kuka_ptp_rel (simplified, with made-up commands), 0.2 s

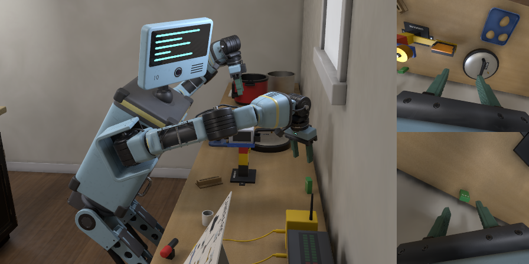R joints 143 13 -108 59 115 -78 -3, 658 -76 159, 14 15 -98, -72 70 0, 55. L joints 156 65 -79 115 -67 113 -123, 402 323 300, 21 -1 -98, -1 100 -1, 58. Torso joints 346. Base. Camera 553 -1615 792, -17 93 -33, 99 17 -3

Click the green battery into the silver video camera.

R: PTP_REL {A1 -1.44, A2 -3.64, A3 -2.15, A4 -2.10, A5 -2.69, A6 3.29, A7 16.75}
